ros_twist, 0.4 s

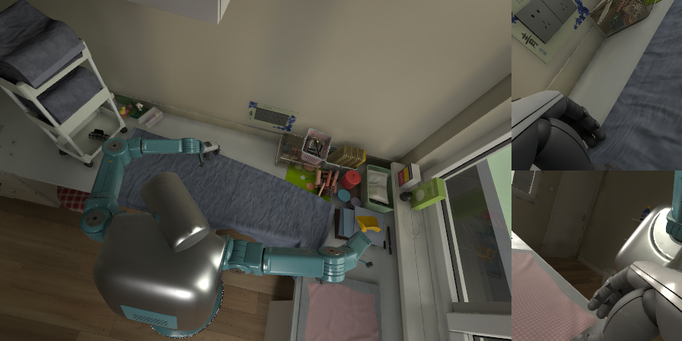R 153 -626 817, -53 7 -85, -45 83 35, 32, tips 15 23 125, 21 70 126, 4 70 125. L 629 -1 778, 5 -4 -100, -82 57 -7, 31, tips 16 -24 124, 21 -69 125, 4 -70 125. Camera -25 -189 1928, 48 -4 -88, 19 -97 15

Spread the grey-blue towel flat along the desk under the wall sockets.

right_twist: {linear: {x: 0.043, y: -0.015, z: 0.102}, angular: {x: -0.21, y: -0.34, z: -0.52}}
right_gripper: {position: 0.032}
right_thumb: {thumb_x: 0.000, thumb_y: 0.000, thumb_z: 0.000}
right_index: {index_x: 0.000, index_y: 0.000, index_z: 0.000}
right_middle: {middle_x: 0.000, middle_y: 0.000, middle_z: 0.000}
left_twist: {linear: {x: 0.000, y: 0.000, z: 0.000}, angular: {x: 0.00, y: 0.00, z: 0.00}}
left_gripper: {position: 0.031}
left_thumb: {thumb_x: 0.000, thumb_y: 0.000, thumb_z: 0.000}
left_index: {index_x: 0.000, index_y: 0.000, index_z: 0.000}
left_middle: {middle_x: 0.000, middle_y: 0.000, middle_z: 0.000}
